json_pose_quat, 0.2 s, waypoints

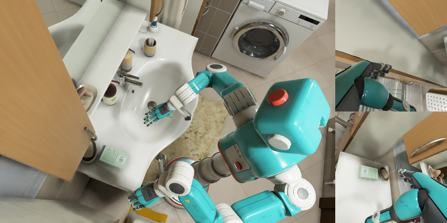R 233 -255 317, -1 0 -100, 100 0 -1, 63, tips 12 -8 81, 16 88 71, 2 94 74, -10 89 70, -24 79 60. L 409 -31 468, 0 0 -100, -100 0 0, 63, tips 10 8 81, 14 -69 82, 3 -70 83, -8 -70 80, -19 -69 68. Camera 456 -15 1162, -28 -28 -92, -90 42 15
{"right": {"position": [0.233, -0.255, 0.317], "rotation": [0.003, -0.706, -0.708, 0.005], "gripper": 0.063, "thumb": [0.012, -0.008, 0.081], "index": [0.016, 0.088, 0.071], "middle": [0.002, 0.094, 0.074], "ring": [-0.010, 0.089, 0.070], "little": [-0.024, 0.079, 0.060]}, "left": {"position": [0.409, -0.031, 0.468], "rotation": [0.000, -0.707, 0.707, 0.001], "gripper": 0.063, "thumb": [0.010, 0.008, 0.081], "index": [0.014, -0.069, 0.082], "middle": [0.003, -0.070, 0.083], "ring": [-0.008, -0.070, 0.080], "little": [-0.019, -0.069, 0.068]}}

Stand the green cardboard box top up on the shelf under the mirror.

{"right": {"position": [0.233, -0.254, 0.295], "rotation": [0.008, -0.706, -0.708, 0.004], "index": [0.016, 0.089, 0.070], "middle": [0.003, 0.094, 0.074]}, "left": {"position": [0.409, -0.031, 0.448], "rotation": [0.000, -0.708, 0.707, 0.001]}}
